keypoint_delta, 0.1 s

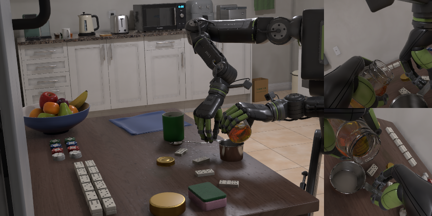R 143 451 1426, 1 100 1, -68 1 -74, 15, tips 15 31 124, 23 60 126, 6 61 125, -10 42 59, -22 41 54. L 181 400 1328, -71 70 -4, 66 69 31, 34, tips 17 -13 123, 25 -66 124, 10 -59 127, -12 -67 121, -27 -74 109. Camera 507, -1 24 97, 100 4 0

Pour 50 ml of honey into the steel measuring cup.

R500500500490501490510501511t500505499i499496499m500498499r500500500l500500500 L499499504492491484511511497t503456488i494525491m496519491r500504499l499503500
